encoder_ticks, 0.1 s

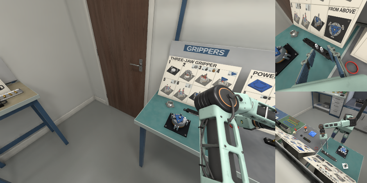R joints -22 64 -70 98 -69 -93 -122, 657 -39 84, 53 56 -63, 74 -67 2, 50. Torso joints 334. Base. Camera -5 180 606, 70 41 -59, 51 -86 0
1796,2781,1247,3158,1261,986,655,50,334,0,0,2048

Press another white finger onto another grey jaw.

1796,2793,1264,3150,1273,998,657,26,334,0,0,2048
